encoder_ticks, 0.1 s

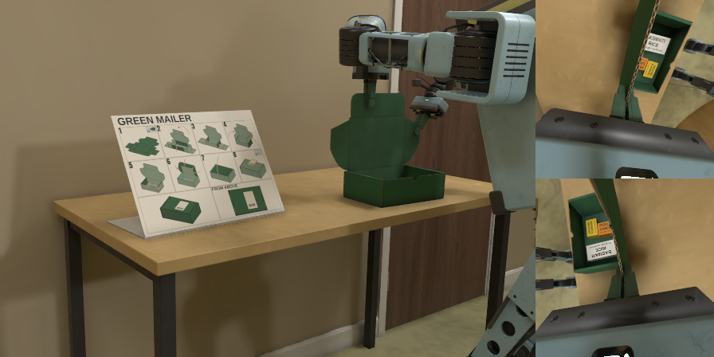R joints 101 42 -88 80 116 -65 -60, 564 -165 187, 0 59 -81, 100 0 0, 2. L joints 113 8 -83 63 90 -100 -35, 568 39 279, -1 1 -100, -100 1 1, 2. Torso joints 469. Base. Camera -760 1293 379, 82 -55 -18, -55 -83 1
3200,2528,1043,2962,3367,1305,1369,2,3329,2140,1109,2764,3077,913,1646,2,469,0,0,2048

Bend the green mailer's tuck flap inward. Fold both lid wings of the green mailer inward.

3199,2529,1044,2964,3367,1306,1366,0,3329,2175,1103,2857,3039,948,1704,0,469,0,0,2048
